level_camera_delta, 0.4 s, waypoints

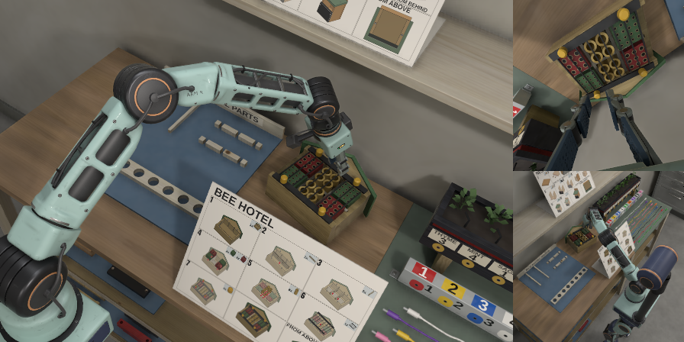R 292 989 839, 35 92 20, -50 0 87, 29. Base. Camera 1201, 7 78 63, 100 -9 0

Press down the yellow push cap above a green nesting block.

R424477469496500505568 B500500500
